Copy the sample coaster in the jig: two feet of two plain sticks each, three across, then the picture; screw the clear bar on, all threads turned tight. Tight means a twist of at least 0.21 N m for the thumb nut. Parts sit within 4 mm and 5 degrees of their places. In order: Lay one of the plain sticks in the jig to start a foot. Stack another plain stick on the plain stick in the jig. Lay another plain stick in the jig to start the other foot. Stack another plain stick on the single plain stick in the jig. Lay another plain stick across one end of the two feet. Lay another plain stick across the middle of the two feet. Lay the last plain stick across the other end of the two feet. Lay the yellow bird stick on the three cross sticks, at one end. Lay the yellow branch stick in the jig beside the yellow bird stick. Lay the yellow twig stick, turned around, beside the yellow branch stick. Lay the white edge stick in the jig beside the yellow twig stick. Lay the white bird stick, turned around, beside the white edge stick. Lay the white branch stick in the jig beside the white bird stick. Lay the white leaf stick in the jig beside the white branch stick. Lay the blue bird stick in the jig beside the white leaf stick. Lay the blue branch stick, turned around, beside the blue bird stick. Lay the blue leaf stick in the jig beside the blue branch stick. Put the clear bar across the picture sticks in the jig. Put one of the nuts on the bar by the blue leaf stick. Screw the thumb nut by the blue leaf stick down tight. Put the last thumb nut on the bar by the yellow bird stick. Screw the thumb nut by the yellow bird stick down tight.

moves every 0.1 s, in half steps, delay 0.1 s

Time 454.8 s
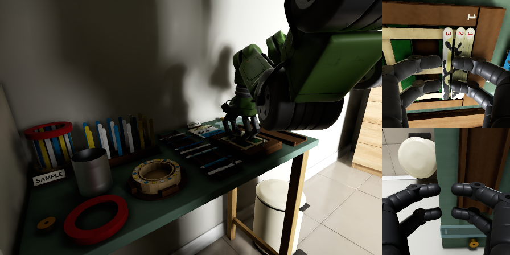C519 R579553443500600500416500445012t518486631i518514630m482514631r482486630e611510376 L537565406494599510444488582013t518514630i518486630m482486631r482514630e537516323

L498498503
L498498503
L496500502
hold
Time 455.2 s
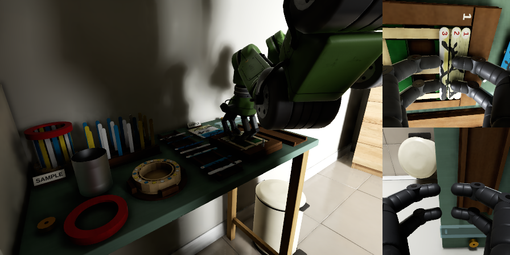C519 R579553443500600500416500445012t518486631i518514630m482514631r482486630e611510376 L536565407494599510444488582013t518514631i518486631m482486631r482514630e537516324

L498498499
L502496497
L503492495
L502474497497500498500
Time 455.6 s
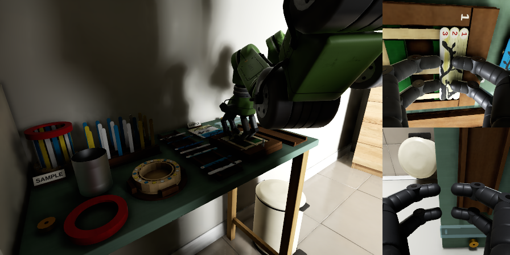C519 R579553443500600500416500445012t518486631i518514630m482514631r482486630e611510376 L536565407494599510444488582013t518514631i518486630m482485631r482514630e537516325

L497456498492500494500
L489442495487500491500
L478442490485500490500
L454462478490500493500
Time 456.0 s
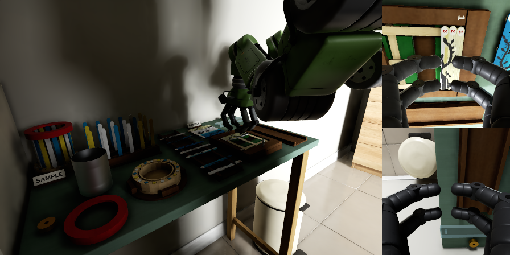C519 R579553443500600500416500445012t518486631i518514630m482514631r482486630e611510376 L535558406497600505444494583013t518514631i518486630m482485631r482514630e537513328

L429488466495502497500
L409504455
L402506452499502502500
L400506451
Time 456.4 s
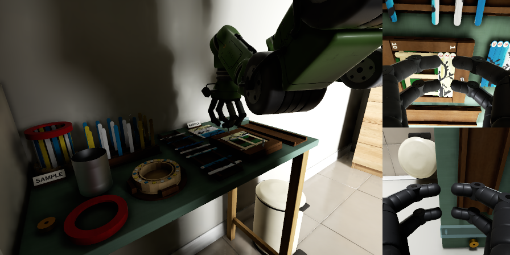C519 R579553443500600500416500445012t518486631i518514630m482514631r482486630e611510376 L522553400501600500445500583013t518514631i518486630m482485631r482514630e533511326

L406510453499502502500
L425528464500502500500
L448548474
L473550486
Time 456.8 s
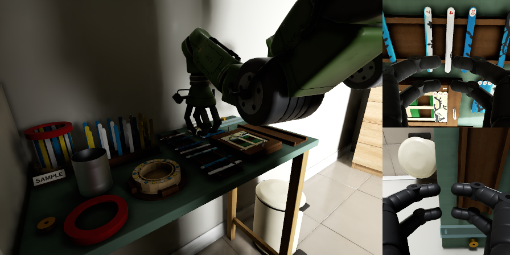C519 R579553443500600500416500445012t518486631i518514630m482514631r482486630e611510376 L503556391501600500446501584013t518514631i518486630m482485631r482514630e529513322

L492538494
L501518498
hold
hold
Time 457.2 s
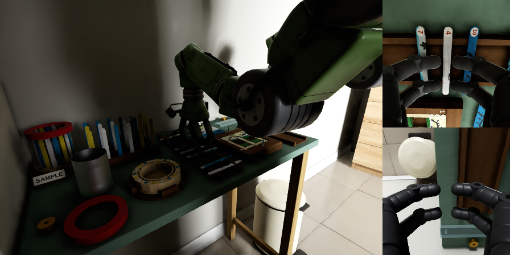C519 R579553443500600500416500445012t518486631i518514630m482514631r482486630e611510376 L500565390501600499446501584013t518514631i518486630m482485631r482514630e529516320

L501500498
hold
L501506498
L501512498502502501500
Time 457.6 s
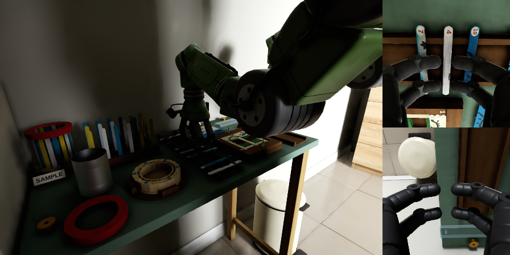C519 R579553443500600500416500445012t518486631i518514630m482514631r482486630e611510376 L500565390500600500446500584013t518514631i518486630m482485631r482514630e529516320

L499516497
L499514497
L500508500
hold
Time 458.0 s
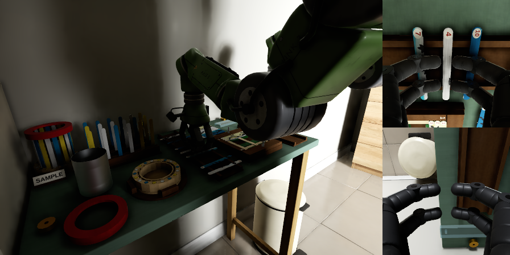C519 R579553443500600500416500445012t518486631i518514630m482514631r482486630e611510376 L500568390500600500447500585013t518514631i518486630m482485631r482514630e529517319

hold
Lt500497500i500503500m500503500r500497500
Lt500495500i500505500m500505500r500495500
Lm500505500
Lt500496500i500505500m500505500r500495500
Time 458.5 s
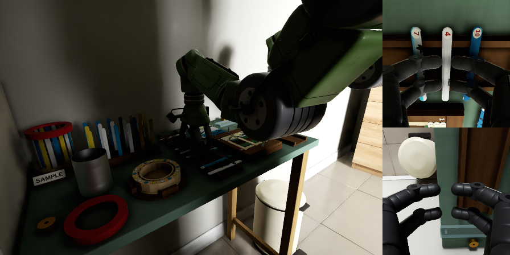C519 R579553443500600500416500445012t518486631i518514630m482514631r482486630e611510376 L500568390500600500447500585008t518512631i518488630m482487631r482512631e529517319

Lt500500499i500502499m500502499r500498499
Lt500498498i500505497m500505497r500495497
L499500497t500498497i500505496m500505496
L499484497
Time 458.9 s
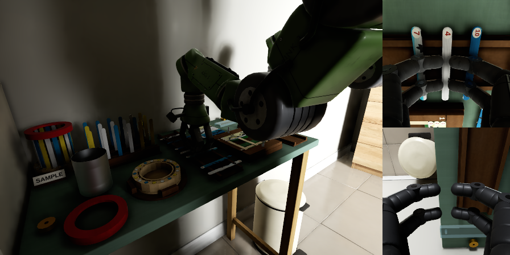C519 R579553443500600500416500445012t518486631i518514630m482514631r482486630e611510376 L500568390500600500447499585006t518511631i518489631m482489631r482511631e529517319

L502464497
L511442502i500504498
L521432505502500501500
L547448513503500502500e509488504
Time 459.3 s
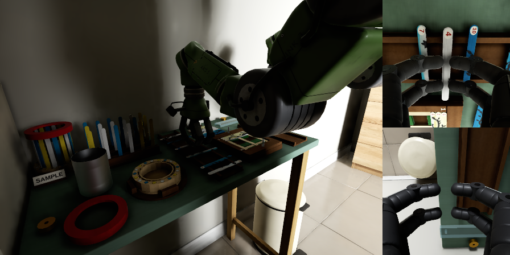C519 R579553443500600500416500445012t518486631i518514630m482514631r482486630e611510376 L500561390500600501447499585006t518511630i518489630m482489631r482511631e529515320

L574472519505500503500e517498500
L592490524505500503500e521502497
L597494528507500505500e523502499
L600498527507500505500e523502501
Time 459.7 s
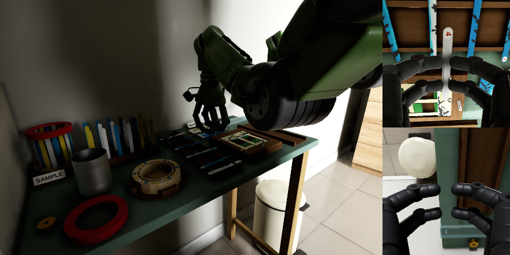C519 R579553443500600500416500445012t518486631i518514630m482514631r482486630e610510376 L514554394497600504447495584006t518511630i518489630m482489631r482511631e532514320

L598498526508498503500e521502505
L586500523506500502500e518500510
L570506518506500502500e514502507
Re499498502 L545514512e509506504
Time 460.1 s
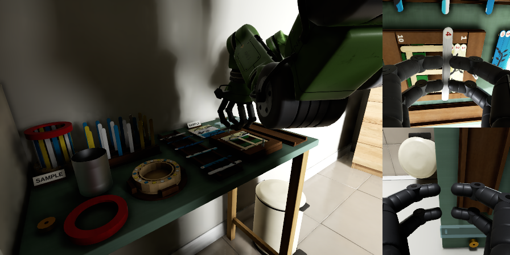C519 R579553443500600500416500445012t518486631i518514630m482514631r482486630e610510376 L533554400493599508446490584006t518511630i518489630m482489631r482511631e537514321

L521520505
L504514501
hold
hold
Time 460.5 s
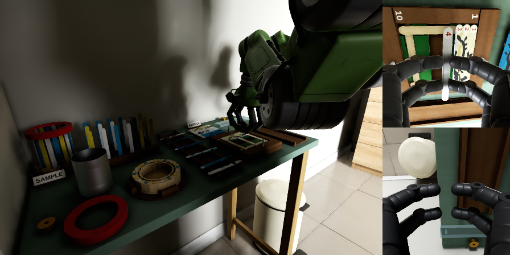C519 R579553443500600500416500445012t518486631i518514630m482514631r482486630e610510376 L539557401493599510446488584006t518511630i518489630m482489631r482511631e538515321

hold
L499516502500498500500e499494497
Re500494500 L495530507500496500500e498500499
L494532505502496501500
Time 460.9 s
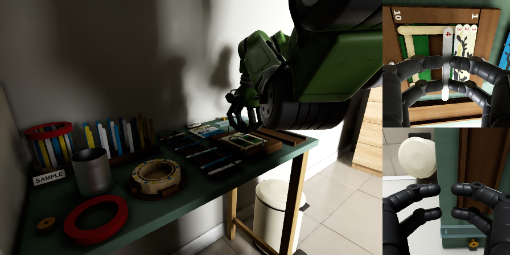C519 R579553443500600500416500445012t518486631i518514630m482514631r482486630e611510376 L539557402493599510446488584006t518511630i518489630m482489631r482511631e538515321

L495526504502496501500
L497518501
L498516499t500498499i500503499m500504498r500496498
L501508498501500498500t500499499i500501499m500501499r500499499
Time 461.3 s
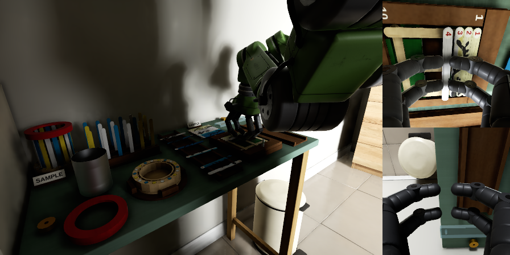C519 R579553443500600500416500445012t518486631i518514630m482514631r482486630e611509375 L538564403492599510444488582006t518511630i518489630m482489631r482511631e538516321

L501502498t500501500i500499500m500499500r500501500
L498500499t500502500m500498500
L496498502t500503500i500497500m500497500r500502500
L497498505t500503500m500497500r500503500
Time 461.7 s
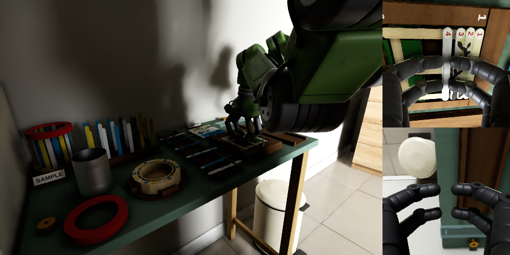C519 R579553443500600500416500445012t518486631i518514630m482514631r482486630e611509375 L538565403493599510444488582006t518511630i518489630m482489630r482511630e538516321

L497498505
L496500502r500502500
L496500502
hold
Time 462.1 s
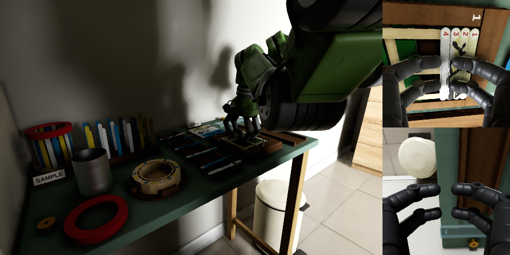C519 R579553443500600500416500445012t518486631i518514630m482514631r482486630e611509375 L537565404493599510444488582012t518514630i518486630m482486631r482514630e537516322

L500498500
L502496497
L503492495
L501476496497500498500
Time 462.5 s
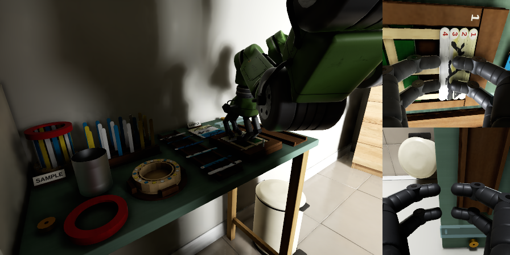C519 R579553443500600500416500445012t518486631i518514630m482514631r482486630e611509375 L537565405493599510444488582013t518514630i518486630m482485631r482514630e537516322

L499460497492500494500
L497444493487500491500
L491440482485500490500
L480458458490500493500
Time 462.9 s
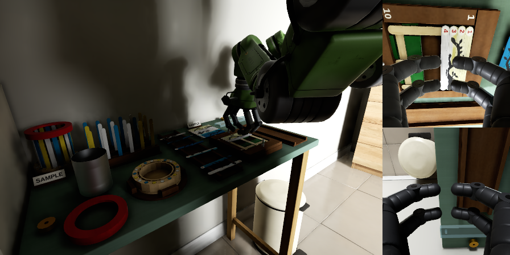C519 R579553443500600500416500445012t518486631i518514630m482514631r482486630e611509375 L537558404497600505444494582013t518514630i518486630m482485631r482514630e537513325

L471484432495500497500
L463502412
L458506401498502499500
L458506399
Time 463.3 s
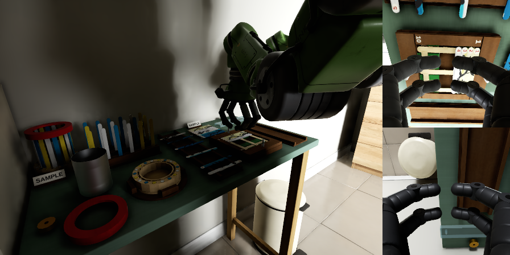C519 R579553443500600499416500445012t518486631i518514630m482514631r482486630e611509375 L533553394500600501443499583013t518514630i518486630m482485631r482514630e536511317

L458506399499502502500
L458508401
L462512406
L470530426497502501500
